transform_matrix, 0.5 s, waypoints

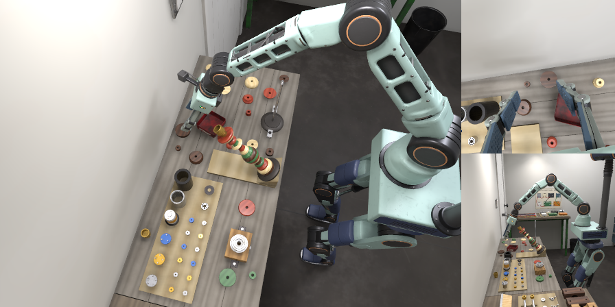R 698 -53 165, 42 5 -91, 11 -99 0, 74. Base. Camera 443 466 1077, 9 -42 -91, -97 -23 1
matrix: 0.901 0.109 0.420 0.698 0.098 -0.994 0.048 -0.053 0.423 -0.003 -0.906 0.165; gripper: 0.074
base: 0.000 0.000 0.000

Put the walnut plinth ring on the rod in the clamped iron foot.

matrix: 0.843 0.133 0.521 0.741 0.113 -0.991 0.069 -0.077 0.526 0.000 -0.851 0.052
